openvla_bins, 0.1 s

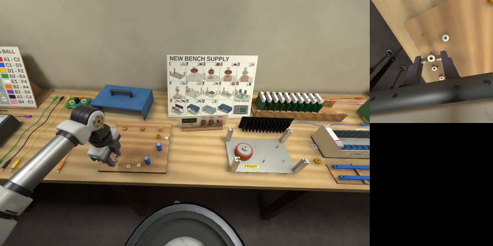R -268 136 614, 0 67 75, 20 -73 65, 37. Base. Head 0 48. Camera 609, 0 -67 -74

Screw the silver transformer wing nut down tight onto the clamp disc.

146 122 125 128 131 132 62 128 128 128 128 128
